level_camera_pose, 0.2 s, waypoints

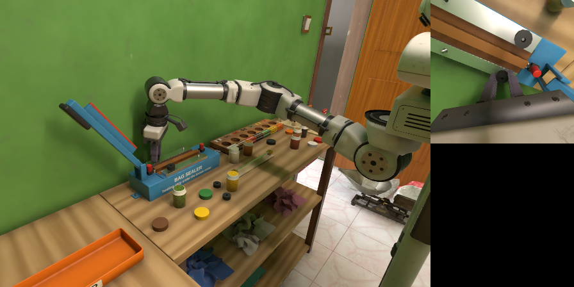R -179 408 769, -10 99 9, -9 8 -99, 24. Base. Camera 495, 2 42 91, 100 -4 0
R455602442490599509491508401024 B500500500

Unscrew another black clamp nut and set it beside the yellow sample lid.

R455602442491599510539512409021
